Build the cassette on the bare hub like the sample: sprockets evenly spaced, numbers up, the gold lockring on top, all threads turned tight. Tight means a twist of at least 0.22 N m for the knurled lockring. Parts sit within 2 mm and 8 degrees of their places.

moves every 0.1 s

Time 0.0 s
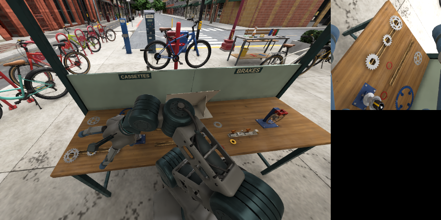C542 R442596309434573519499473596160t500407658i593500658m500593658r407500658e535572257 E492542

Rt500501500i499500500m500499500r501500500
R505502503500500499500t500512500i488500500m500488500r512500500
R512506507499500497500
R522511513498500495500t500511500i489500500m500489500r511500500
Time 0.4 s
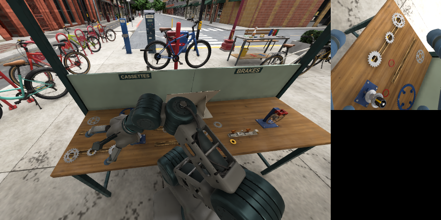C542 R446598311437575519498474597146t500418658i583500658m500583658r417500658e536572258 E492542

R530516519498500494500t500510499i490500499m500490499r510500499
R538520524498500493500t500511500i489500500m500490500r510500500
R545523528498500492500t500511500i489500500m500489500r511500500
R549525530497500492500t500505500i490500500m500490500r510500500
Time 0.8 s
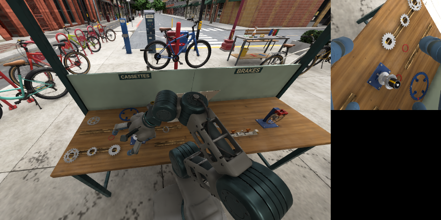C542 R463607322444581517496477597122t500430658i571500658m500572658r428500658e540571261 E492542

R549525530497500492500t500504500i496500500m500496500r504500500
R549525530498500492500t500504500i496500500m500496500r504500500e494489507
R549525530498500492500t500503500i497500500m500497500r503500500e490489508
R549526530498501492500t500508500i487500500m500487500r513500500
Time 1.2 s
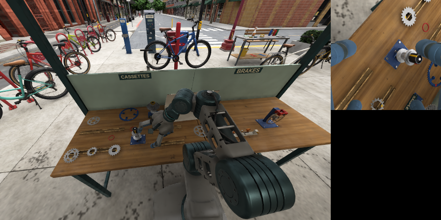C542 R484618334453587513493481598113t500434658i566500658m500566658r434500658e538566265 E492542

R549526530498501491500t500503500i496500500m500496500r504500500
R548525530498500491500t500499500i501500500m500501500r499500500
R548525530498500492500
R549526530498501492500
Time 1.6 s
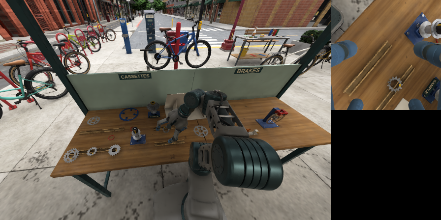C542 R505629347463592510491486599111t500435658i564500658m500564658r436500658e536561273 E492542

R549526530498501491500
R548525530498501491500
R549525531498501491500
R549525531499501491500
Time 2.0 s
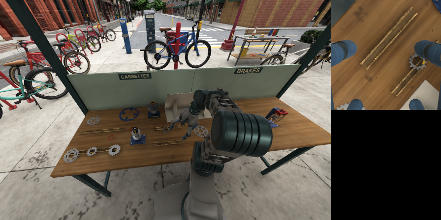C542 R526640359473596506490491599112t500434658i565500658m500565658r435500658e538555287 E492542

R549525531499501490500
R548525531499500490500
R548526531499500491500
R548525531499501491500
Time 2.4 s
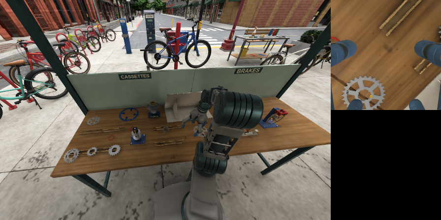C542 R546651372484599503489495599112t500434658i565500658m500565658r435500658e545553305 E492542

R547524531499501491500
R541522528499500491500
R534518523499500491500
R525513517499501492500
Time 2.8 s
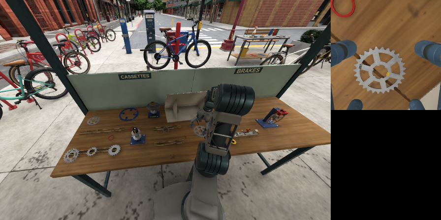C542 R563660382495600500488499599112t500434658i565500658m500565658r435500658e551556321 E492542

R517509513500501494500
R511506510500500496500
R507503507
R504501504
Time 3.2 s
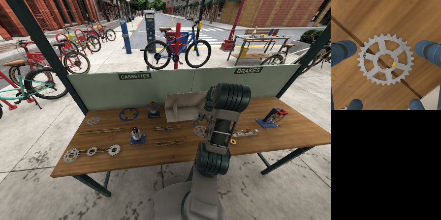C542 R568663385499600500489500599112t500434658i565500658m500565658r435500658e553558327 E492542

hold
hold
hold
R500510501
R500520501
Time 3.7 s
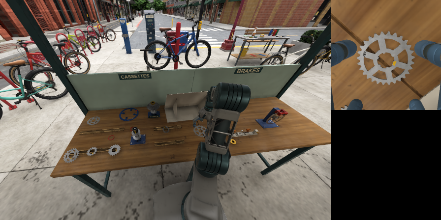C542 R568664386500600500489500599112t500434658i565500658m500565658r435500658e553559328 E492542

R500527501
R500528500
R500525500
R500519500
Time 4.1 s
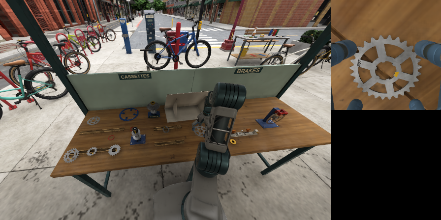C542 R568675386499600500489500599112t500434658i565500658m500565658r435500658e555562334 E492542

R500512500
R500507500
R500504500
hold
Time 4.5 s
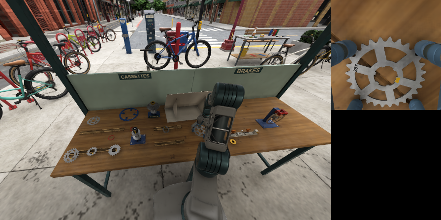C542 R569679386500600500489500599112t500434658i565500658m500565658r435500658e555563336 E492542

R500501500500500500500t500511500i489500500m500489500r511500500
hold
Rt500511500i489500500m500489500r511500500
Rt500512500i489500500m500489500r511500500
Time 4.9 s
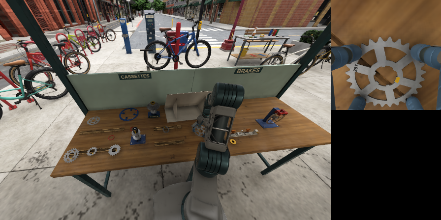C542 R569679386500600500489500599096t500443658i558500658m500558658r442500658e555563336 E492542

Rt500503500i488500500m500488500r512500500
Ri497500499m500497499r503500499
Rt500506498i491500498m500492498r508500498
Rt500509498i487500497m500488497r512500497
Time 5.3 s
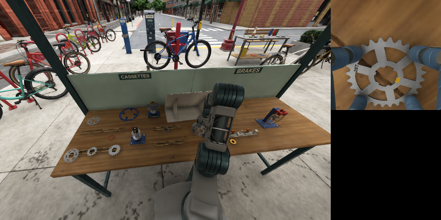C542 R569679386500600500489500599091t500445658i556500658m500555658r445500658e555563336 E492542

Ri487500498r512500498
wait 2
R499497500
R498492499501499500500
R492483498505492500500
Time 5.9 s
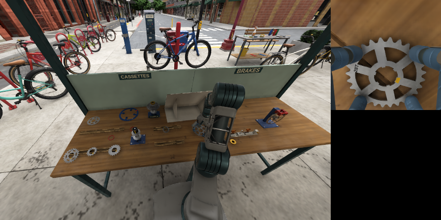C542 R568677385500600501487499599091t500445657i556500657m500555657r445500657e555563335 E492542

R483477496511483499500
R468477493523474499500
R457481490531470499500
R465487490525477499500
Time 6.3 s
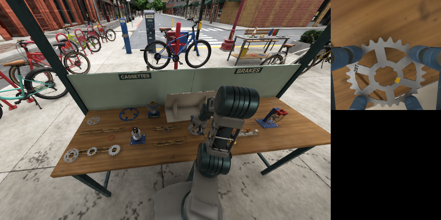C542 R554668384496594534453468582091t500445657i556500657m500555657r445500657e550555316 E492542

R481494495513488500500
R491498500506493500500e513499489
R492498499505494500500e524500489
R491496496506495500500e522501488
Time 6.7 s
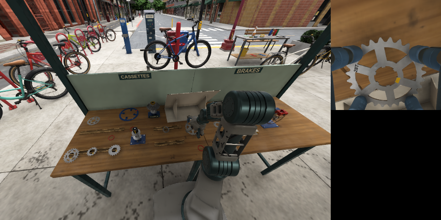C542 R549667383492590544444460572091t500445657i556500657m500555657r445500657e553554308 E492542

R490496497506495500500e513500490
R489497498505494500500e509500493
R491498498505494500500e509501494
R491497498506495500500e508501494
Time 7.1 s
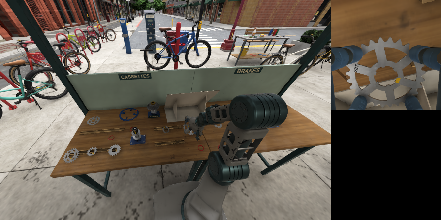C542 R545665382489586550438455564091t500445657i556500657m500555657r445500657e558554304 E492542

R490497498506495500500e507501494
R490497498505494500500e506501495
R492497498505494500500e505501495
R482494497507489498500e504501493
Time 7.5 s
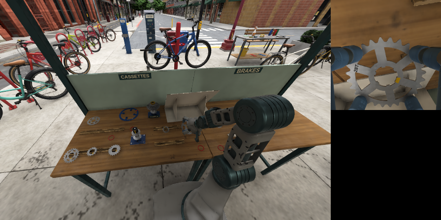C542 R541664381485582556433450555091t500445657i556500657m500555657r445500657e561554302 E492542

R463488494509479495500e503501489
R447483491510471492500e502501487
R442481490508468490500e500502490
R441481490507468489500e497501493
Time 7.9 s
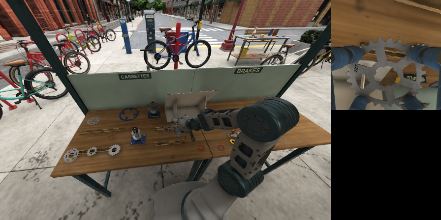C542 R519657378471577557412455516091t500445657i556500657m500555657r445500657e562555298 E492542

R440481491507468488500e492501496
R440481491507468488500
R441481491508469489500
R441481491507469488500
